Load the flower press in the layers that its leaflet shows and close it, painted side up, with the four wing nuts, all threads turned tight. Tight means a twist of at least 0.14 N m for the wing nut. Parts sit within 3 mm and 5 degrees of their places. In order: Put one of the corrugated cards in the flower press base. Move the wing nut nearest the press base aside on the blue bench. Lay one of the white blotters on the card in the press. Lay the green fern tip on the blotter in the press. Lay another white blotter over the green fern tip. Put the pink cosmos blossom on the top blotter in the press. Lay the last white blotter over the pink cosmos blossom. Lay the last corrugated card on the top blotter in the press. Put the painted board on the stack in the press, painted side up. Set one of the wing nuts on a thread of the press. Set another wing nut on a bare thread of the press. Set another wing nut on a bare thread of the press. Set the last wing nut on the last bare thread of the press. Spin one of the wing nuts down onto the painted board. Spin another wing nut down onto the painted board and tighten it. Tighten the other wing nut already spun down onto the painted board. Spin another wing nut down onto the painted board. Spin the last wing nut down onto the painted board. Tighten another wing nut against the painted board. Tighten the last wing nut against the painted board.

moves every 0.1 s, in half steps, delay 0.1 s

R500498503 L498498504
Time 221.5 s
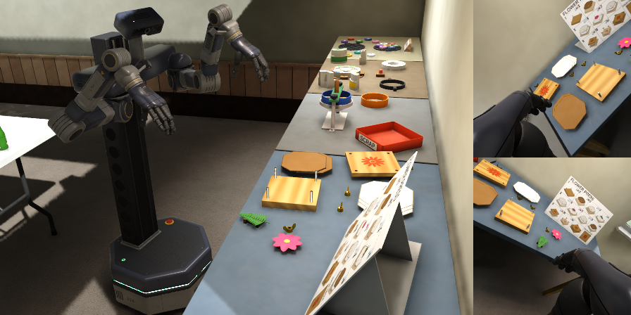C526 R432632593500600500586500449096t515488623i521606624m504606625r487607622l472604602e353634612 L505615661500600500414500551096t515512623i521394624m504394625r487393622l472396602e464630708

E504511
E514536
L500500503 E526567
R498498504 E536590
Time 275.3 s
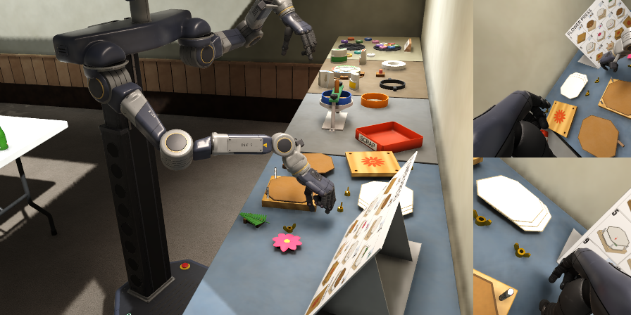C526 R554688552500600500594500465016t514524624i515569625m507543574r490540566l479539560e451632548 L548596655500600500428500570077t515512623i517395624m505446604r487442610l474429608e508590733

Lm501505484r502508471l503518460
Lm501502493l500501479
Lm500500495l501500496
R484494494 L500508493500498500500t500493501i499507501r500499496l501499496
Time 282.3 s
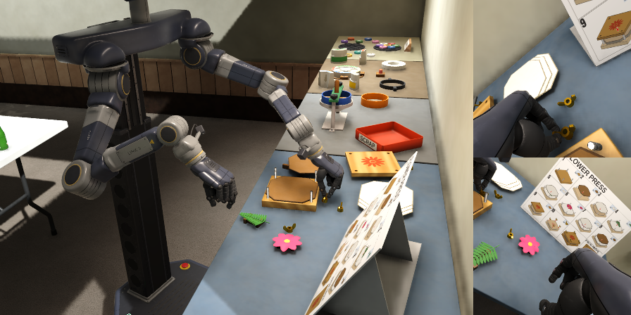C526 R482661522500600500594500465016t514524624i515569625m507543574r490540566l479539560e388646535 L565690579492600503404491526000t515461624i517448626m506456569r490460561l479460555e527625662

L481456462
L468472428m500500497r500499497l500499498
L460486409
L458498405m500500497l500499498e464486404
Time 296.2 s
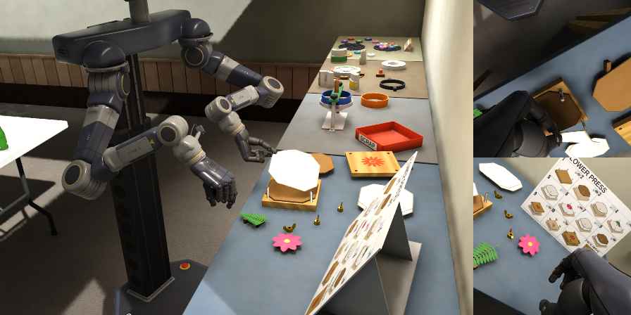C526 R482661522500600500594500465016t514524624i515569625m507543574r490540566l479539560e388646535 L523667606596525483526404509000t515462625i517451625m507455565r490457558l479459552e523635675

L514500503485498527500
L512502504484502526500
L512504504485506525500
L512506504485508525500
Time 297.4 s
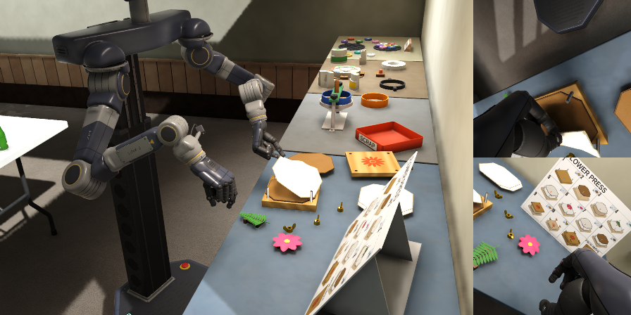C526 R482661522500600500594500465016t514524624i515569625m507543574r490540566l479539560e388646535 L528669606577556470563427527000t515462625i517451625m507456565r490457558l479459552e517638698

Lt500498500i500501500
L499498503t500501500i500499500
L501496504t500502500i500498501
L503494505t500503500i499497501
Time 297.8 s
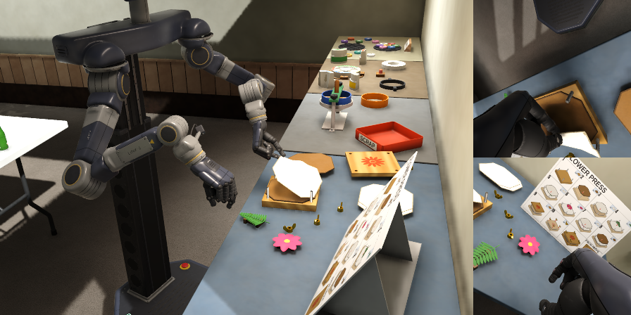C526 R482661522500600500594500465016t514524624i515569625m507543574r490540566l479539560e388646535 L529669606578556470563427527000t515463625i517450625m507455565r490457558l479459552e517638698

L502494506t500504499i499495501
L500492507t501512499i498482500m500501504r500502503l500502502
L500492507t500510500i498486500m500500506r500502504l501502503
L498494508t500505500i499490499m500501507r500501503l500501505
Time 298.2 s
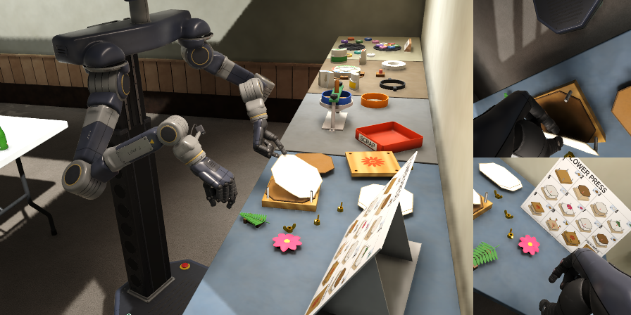C526 R482661522500600500594500465016t514524624i515569625m507543574r490540566l479539560e388646535 L529668607578556470563427527003t515469624i516445626m507456565r490458558l479459553e517637698

L494508509t500498500m500500505r500500502l500500504
L487522509501500502500t500496500r500500502l500500503
L482536510505500511500m500500502
L481546508507500522500t500498500r500500502l501500502
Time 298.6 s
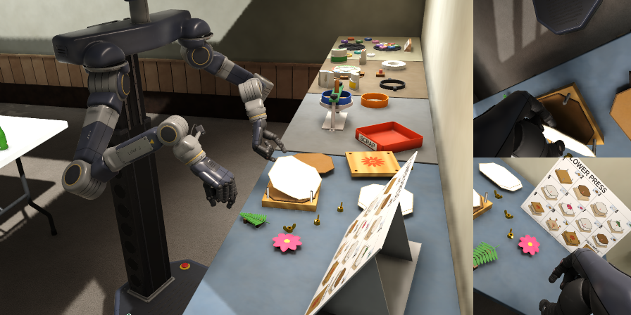C526 R482661522500600500594500465016t514524624i515569625m507543574r490540566l479539560e388646535 L528670609577556471563427526011t515473624i515435625m507456573r490459562l478461558e515638700

L486552507508500526500r500500502
L489552505508500526500r500500502
L495544503510500525500r500500502
L498530501510500525500
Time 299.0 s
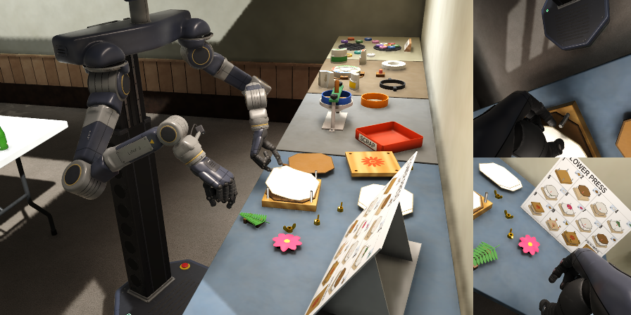C526 R482661522500600500594500465016t514524624i515569625m507543574r490540566l479539560e388646535 L525681610566570474575438522010t515471624i515435625m507457574r490459564l479461560e513641700

L496514501506500515500
L491504504
L486498507
L480492509
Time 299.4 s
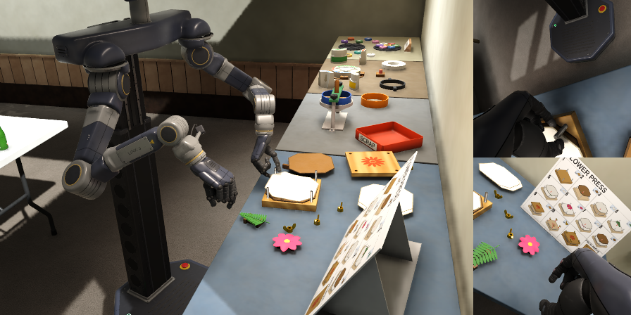C526 R482661522500600500594500465016t514524624i515569625m507543574r490540566l479539560e388646535 L524686610558579478582446520010t515471624i515435625m507457574r490459566l479461560e514642698

L471478510504500499500
L465462509511498498500t502495499
L469456504519498492500t502493499
L480460499528498488500
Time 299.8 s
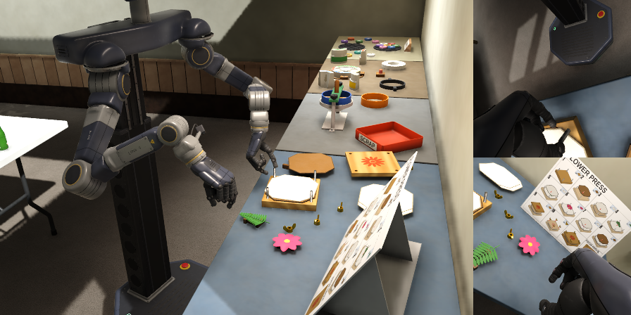C526 R482661522500600500594500465016t514524624i515569625m507543574r490540566l479539560e388646535 L519682612558579481581444518012t515473625i515435625m507457574r490459566l479461560e515641697

L485464496531498489500t500499500
L488466496528498488500t499501500
L492474498520498491500e528462445
L493482500513500494500e522464465
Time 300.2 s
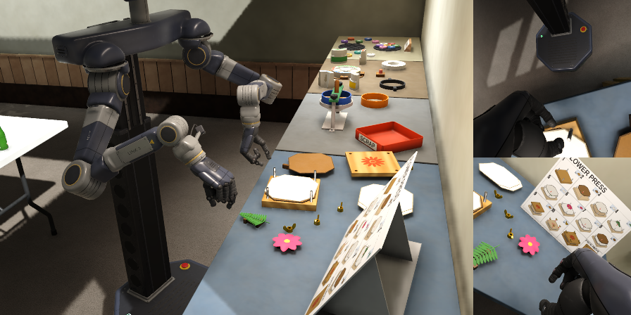C526 R482661522500600500594500465016t514524624i515569625m507543574r490540566l479539560e388646535 L515674612565576498576435506009t515470624i515435625m507457574r490459566l479461560e523634682

L495490503
L498496504502500499500
hold
hold
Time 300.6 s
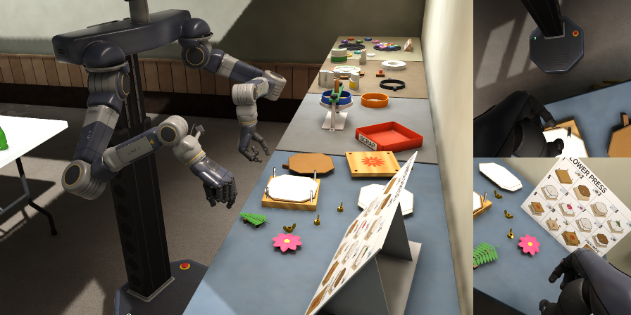C526 R482661522500600500594500465016t514524624i515569625m507543574r490540566l479539560e388646535 L515671612567574503574433502010t515471624i515435625m507457574r490459566l479461560e526629677

hold
L498500501
hold
L499502503
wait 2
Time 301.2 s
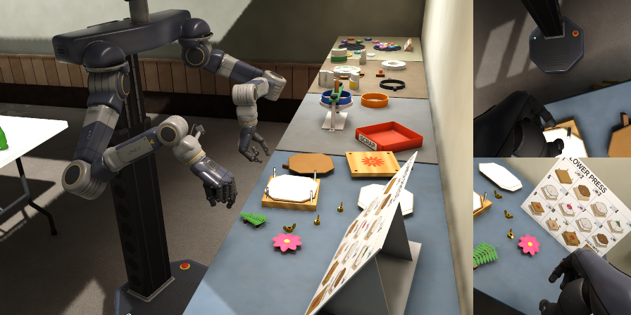C526 R482661522500600500594500465016t514524624i515569625m507543574r490540566l479539560e388646535 L515672612567574503574433502010t515471624i515435625m507457574r490459566l479461560e526629677

hold
L496502512500488510500e503494515
L498504526498474518500e502490532
L500506536495462525500e492506552
L500508543492456532500
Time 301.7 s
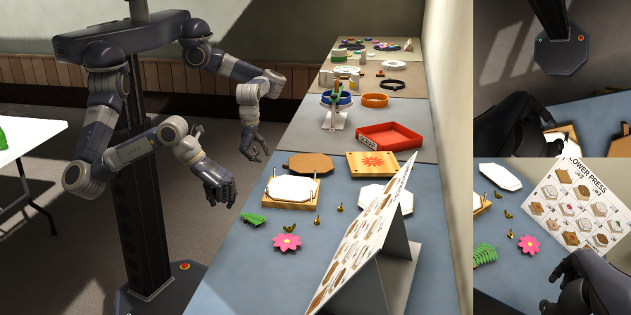C526 R482661522500600500594500465016t514524624i515569625m507543574r490540566l479539560e388646535 L514672615562578508578438510010t515471624i515435625m507457574r490459566l479461560e527628681

L505508540488454532500
L515510533487454531500
L532510522484454530500
L545510513483454528500
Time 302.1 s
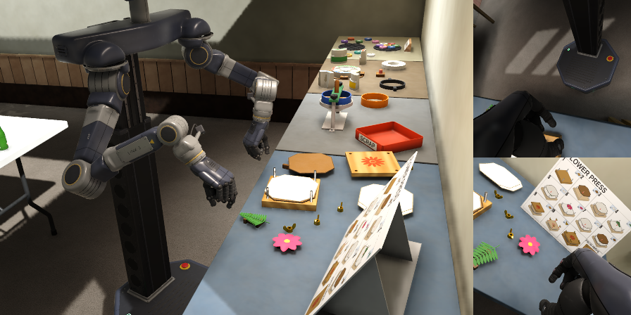C526 R482661522500600500594500465016t514524624i515569625m507543574r490540566l479539560e388646535 L515675623537591519581459541010t515471624i515435625m507457574r490459566l479461560e520635695

L559510501479454526500
L571510491477454523500
L576512487476456521500
L571514488476460518500
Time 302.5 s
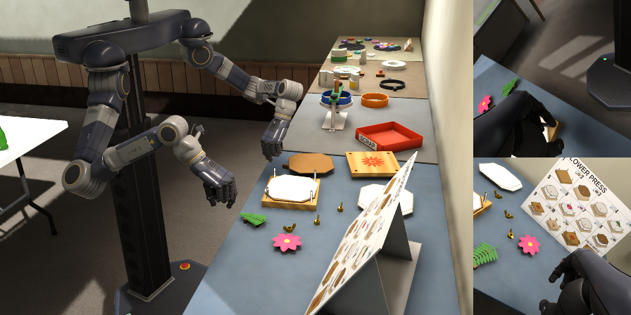C526 R482661522500600500594500465016t514524624i515569625m507543574r490540566l479539560e388646535 L527677623511599512567483572010t515471624i515435625m507457574r490459566l479461560e512641701

L551516490483470511500
L527518494491482504500
L511512498496492501500
hold
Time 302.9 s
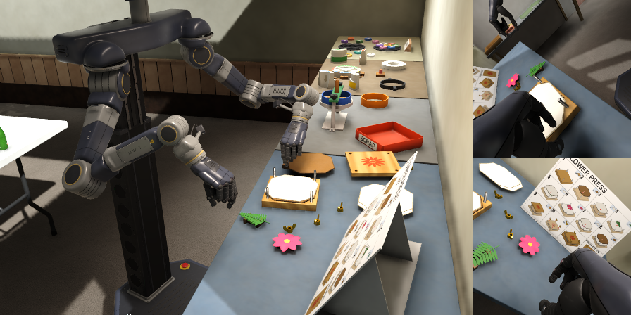C526 R482661522500600500594500465016t514524624i515569625m507543574r490540566l479539560e388646535 L538681620499600501549500587010t515471624i515435625m507457574r490459566l479461560e509645701

hold
hold
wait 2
L497496499
hold
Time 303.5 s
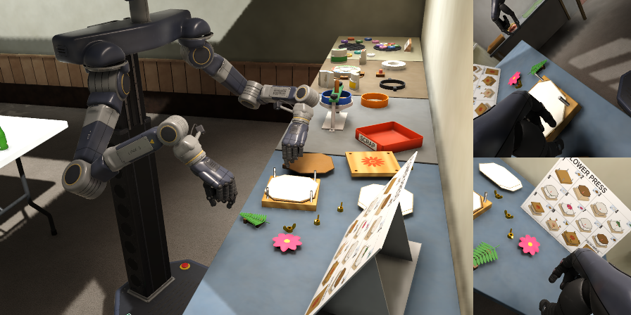C526 R482661522500600500594500465016t514524624i515569625m507543574r490540566l479539560e388646535 L539682620500600500549500587010t515471624i515435625m507457574r490459566l479461560e509645701

hold
hold
L498518504
L498536504
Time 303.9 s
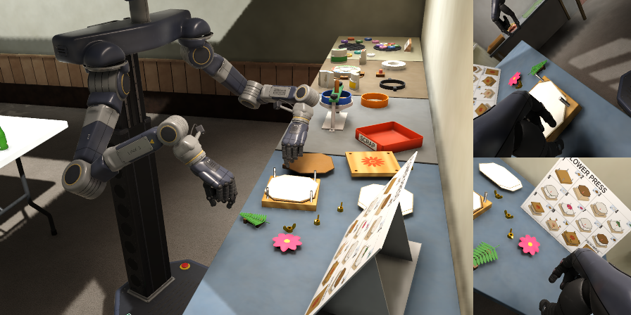C526 R482661522500600500594500465016t514524624i515569625m507543574r490540566l479539560e388646535 L539682620500600500549500587010t515471624i515435625m507457574r490459566l479461560e509645700

L497538499
L496528498499500498500
L494514495
L493502493
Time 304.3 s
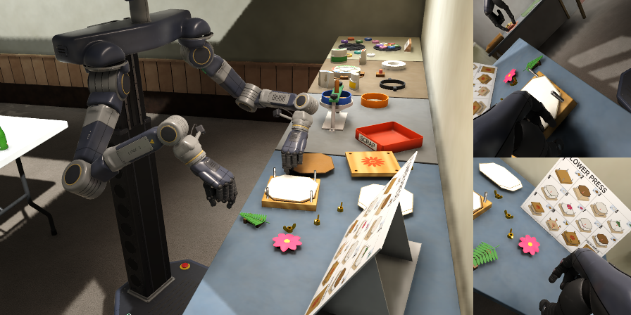C526 R482661522500600500594500465016t514524624i515569625m507543574r490540566l479539560e388646535 L538689620500600500549500587010t515471624i515435625m507457574r490459566l479461560e506648700

L491498494
L492496496
L496480501
L502460503
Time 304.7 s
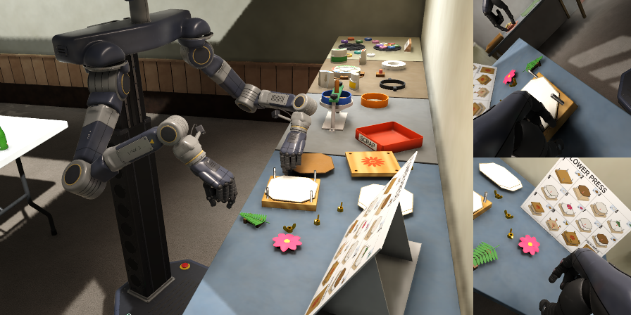C526 R482661522500600500594500465016t514524624i515569625m507543574r490540566l479539560e388646535 L537689618500600500549500587010t515471624i515435625m507457574r490459566l479461560e506648699

L515448490505500497500
L528446466509500496500
L540452449513500494500
L546462440516500492500
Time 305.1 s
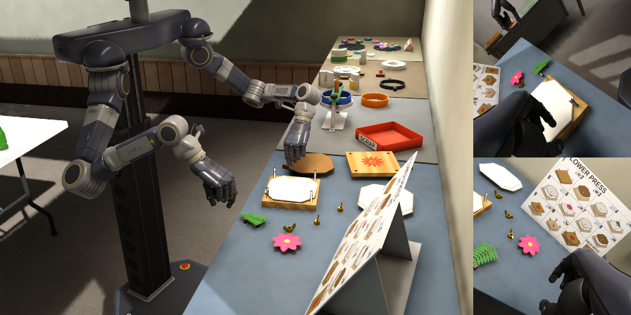C526 R482661522500600500594500465016t514524624i515569625m507543574r490540566l479539560e388646535 L542678614502600504549495587010t515471624i515435625m507457574r490459566l479461560e513643696

L547466437515500490500e561436430
L543468442513500491500
L531474457510500493500
L520482472507500496500
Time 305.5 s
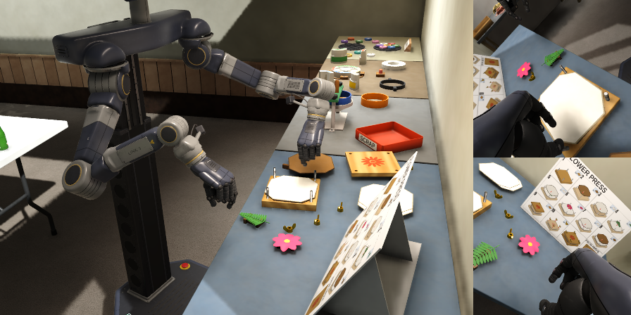C526 R482661522500600500594500465016t514524624i515569625m507543574r490540566l479539560e388646535 L552671601508598516548482586010t515471624i515435625m507457574r490459566l479461560e525630682

L509490489502500496500
L503496498501500497500
hold
hold
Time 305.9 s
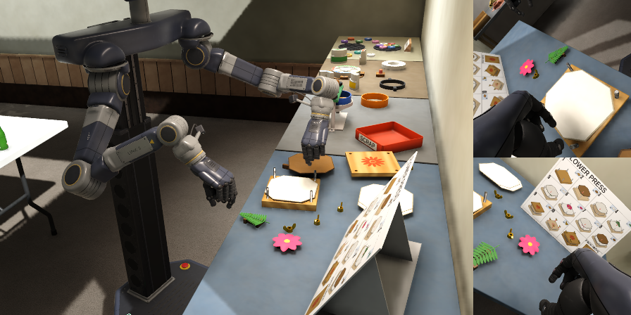C526 R482661522500600500594500465016t514524624i515569625m507543574r490540566l479539560e388646535 L554669599510598518548479585010t515471624i515435625m507457574r490459566l479461560e528626676

hold
hold
L498500504
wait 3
L488506479497500502500
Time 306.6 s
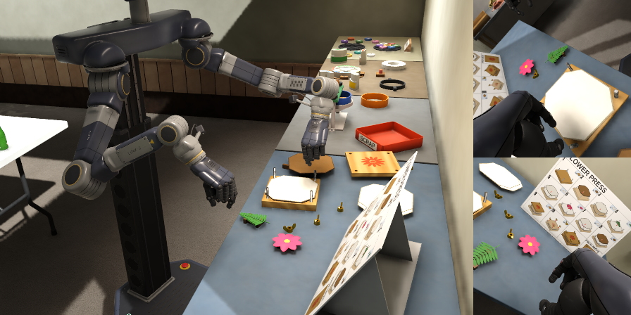C526 R482661522500600500594500465016t514524624i515569625m507543574r490540566l479539560e388646535 L554670599510598518548479585010t515471624i515435625m507457574r490459566l479461560e528626676

L476512454493500504500
L464518433490500507500
L458520417487500506500
L455522412487500506500e489508445
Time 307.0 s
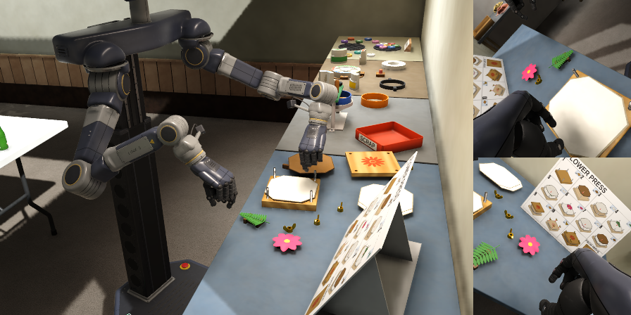C526 R482661522500600500594500465016t514524624i515569625m507543574r490540566l479539560e388646535 L550672590507599514548485586010t515471624i515435625m507457574r490459566l479461560e527628671

L456522414487500506500e487504446
L461522418487498506500e485506445
L464524425487498506500e481508447
L472524449491500504500
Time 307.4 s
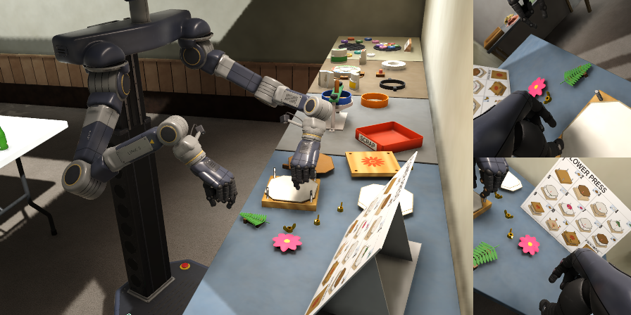C526 R482661522500600500594500465016t514524624i515569625m507543574r490540566l479539560e388646535 L540677570502600505548495587010t515471624i515435625m507457574r490459566l479461560e524630659

L485522474494500502500
L493512493
hold
L499498503
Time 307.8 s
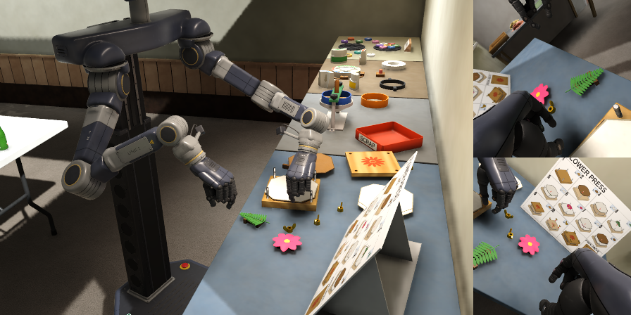C526 R482661521500600500594500465016t514524624i515569625m507543574r490540566l479539560e388646535 L536682562500600501548500588010t515471624i515435625m507457574r490459566l479461560e521632653

hold
L499500503
L499514503
L502528503
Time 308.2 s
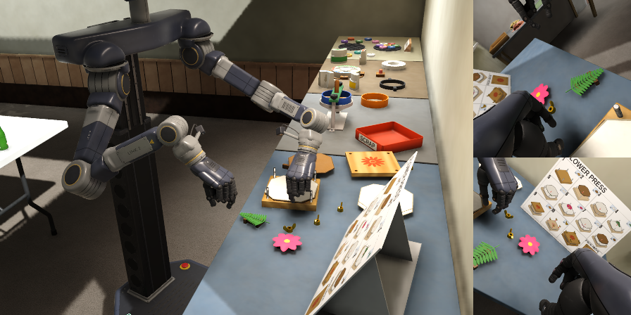C526 R482661522500600500594500465016t514524624i515569625m507543574r490540566l479539560e388646535 L537682562500600500548500588010t515471624i515435625m507457574r490459566l479461560e521632653

L502532503
L501528504
L500518507
L502504511
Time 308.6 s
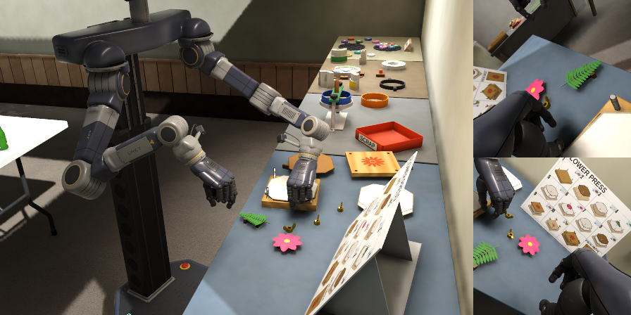C526 R482661522500600500594500465016t514524624i515569625m507543574r490540566l479539560e388646535 L537689562500600500548500588010t515471624i515435625m507457574r490459566l479461560e519634653

L505498511
L504496507
L503478501
L500458500
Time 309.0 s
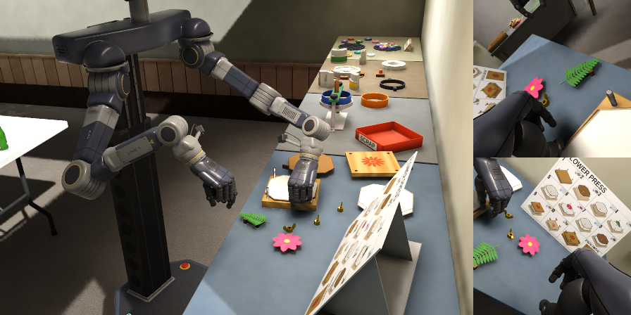C526 R482661522500600500594500465016t514524624i515569625m507543574r490540566l479539560e388646535 L538689563500600500548500588009t515470624i515435625m507457574r490459566l479461560e519634653

L509448523503500498500
L520450551507500496500e524480535
L529460572508500494500e524482546
L534470579511500495500
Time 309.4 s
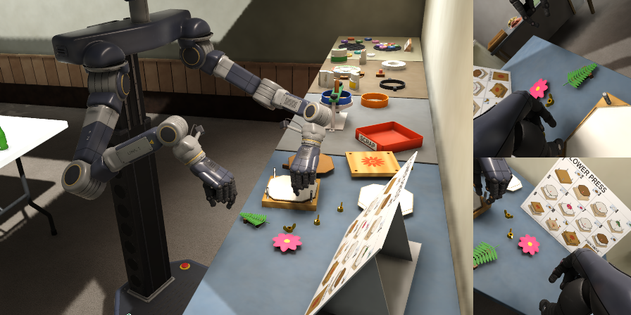C526 R482661521500600500594500465016t514524624i515569625m507543574r490540566l479539560e388646535 L541678570502600503548496588009t515470624i515435625m507457574r490459566l479461560e523631658

L533474581513500494500
L533474581513500494500
L535476580513500494500
L532476575511500495500e513482540
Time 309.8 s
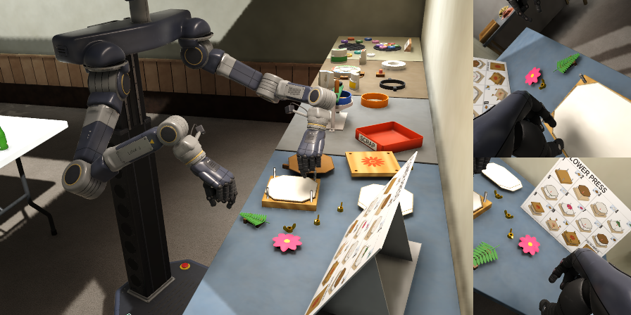C526 R482661522500600500594500465016t514524624i515569625m507543574r490540566l479539560e388646535 L549673588507599512548486587009t515470624i515435625m507457574r490459566l479461560e526629669

L523480559509500496500
L515488540508500497500
L508494519
hold
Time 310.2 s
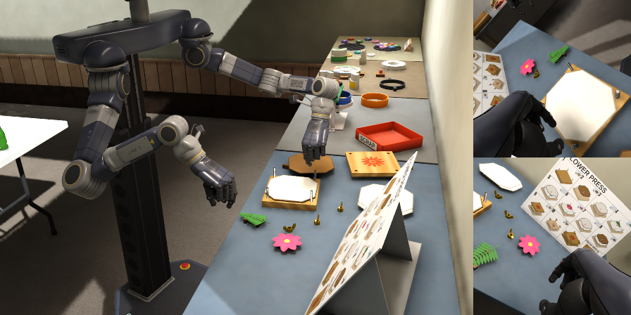C526 R482661522500600500594500465016t514524624i515569625m507543574r490540566l479539560e388646535 L554670599510598518547479586009t515470624i515435625m507457574r490459566l479461560e528626676

hold
hold
hold
hold
R503504508503514508500t501505500i500497500
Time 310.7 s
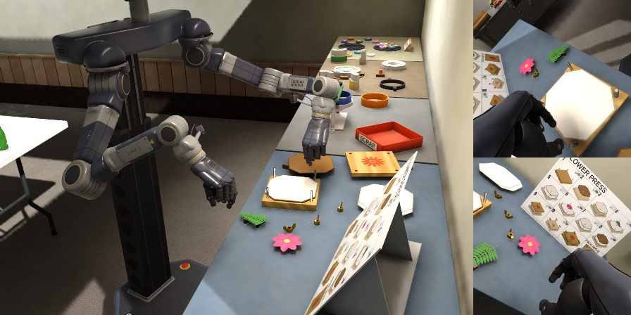C526 R482661522500600500594500465016t514524624i515569625m507543574r490540566l479539560e388646535 L555670599510598518547479586009t515470624i515435625m507457574r490459566l479461560e528626676

R509508513507530514500
R515510519511542519500i500497500
R519512521513550523500t500504500i500496500
R519514521516554523500
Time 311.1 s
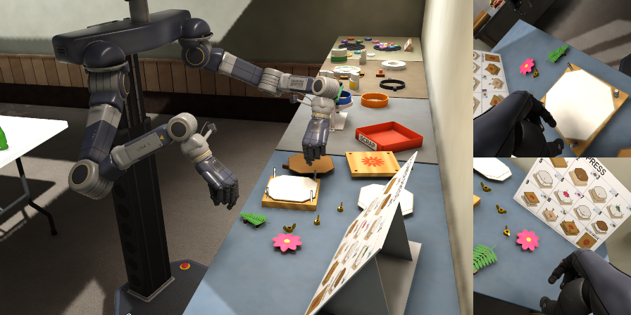C526 R483663524491599506585510448011t515529624i515566625m507543574r490540566l479539560e395644533 L555670599510598518547479586009t515470624i515435625m507457574r490459566l479461560e528626676

R516514520519554521500t499500500i500499500e568484490 L497498502
R516514520521552517500t500505499i500495499m500500499r500500499l500500498e561486497 L497498502
R513514520523552516500t500501500i500499500m499500500r500501500l500500499e555492503
R513516520525554515500t501505499i501495499m500500498r500500498l500500498
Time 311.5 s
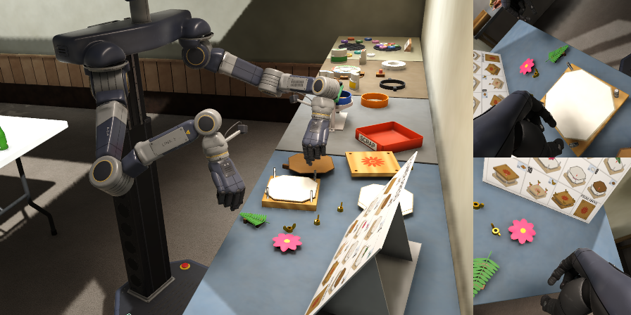C526 R487666529482595525555531422007t515531624i515563625m507543574r490540566l479539560e410641531 L555669599510598518547479586009t515470624i515435625m507457574r490459566l479461560e528626676

R513516520525554512500t500498501i500501501m500500501r500500501l500500501
R512514521526554506500t500502500i500498500m500501500r500499500
R511514519527552504500t499497501i499502501m500500502r500500501
R509516520528552503500t500498500
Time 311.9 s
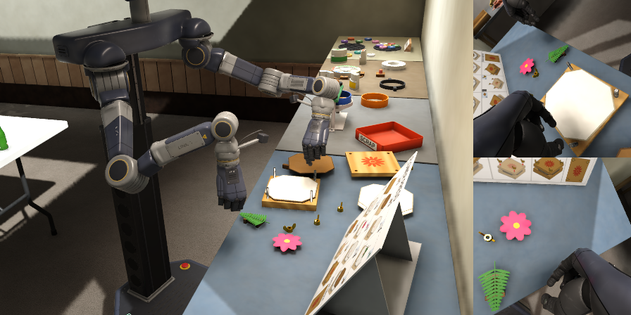C526 R491669534490587549517550415004t515533624i516561625m507543573r490540566l478539559e419643534 L555670599510598518547479586009t515470624i515435625m507457574r490459566l479461560e528626676

R509516520527554501500t500498500e508518519
R509518520528554498500e499522520
R509516520527552494500
R507516522526552492500
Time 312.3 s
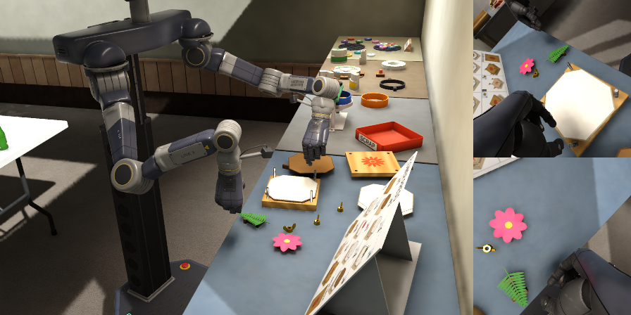C526 R494673539513574566485567427006t515531624i515562626m507543575r490540566l478539560e420647539 L555670599510598518547479586009t515470624i515435625m507457574r490459566l479461560e528626676

R506514523522548490500
R503512519516538492500
R503506512510526493500
R502502506507512496500
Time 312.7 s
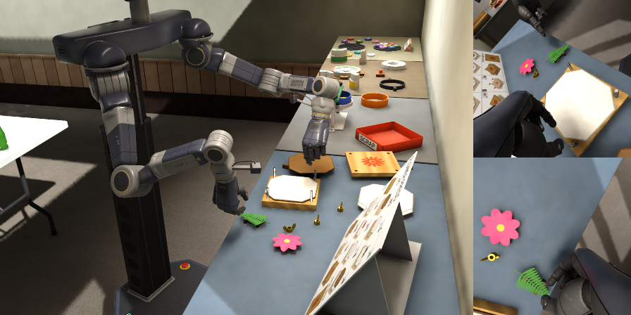C526 R497676543541561568468579448006t515531624i515562626m507543575r490540566l478539560e417655546 L554669599510598518547479586009t515470624i515435625m507457574r490459566l479461560e528626676

hold
R497500499500500500500
hold
R498502501
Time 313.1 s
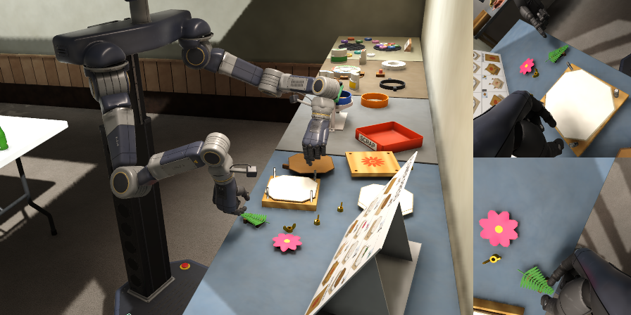C526 R498676544546558567466581452006t515531624i515562626m507543575r490540566l478539560e416656548 L555670599510598518547479586009t515470624i515435625m507457574r490459566l479461560e528626676

R501520504502500499500
R501542509505500497500
R502560511507500496500
R504566509504500495500
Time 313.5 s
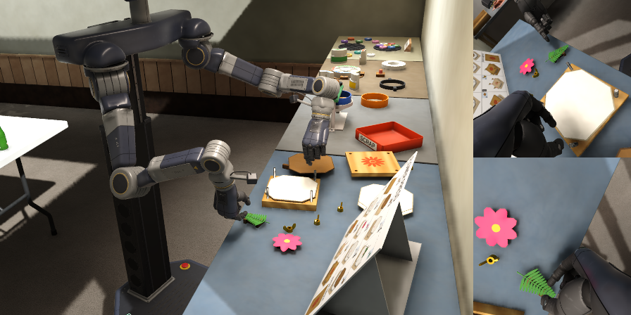C526 R498682545547556568468583454006t515531624i515562626m507543575r490540566l478539560e415658550 L555670599510598518547479586009t515470624i515435625m507457574r490459566l479461560e528626676

R503556508502500496500e488510515
R502540506e491504508
R504522509e499502506
R508508516e504500502
